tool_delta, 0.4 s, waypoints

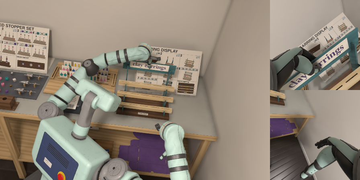R 257 894 614, -25 96 -9, 91 26 32, 81, tips 13 -10 103, 18 89 104, 3 90 105. L 182 832 1191, 24 97 6, -7 8 -99, 6, tips 13 -30 105, 19 -48 105, 3 -48 106. Base. Camera 1089, 7 65 76, 99 -11 0

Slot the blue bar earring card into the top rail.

R500500500500500500500 L500500500500500500511t500505500i499494500m500494500 B500500500
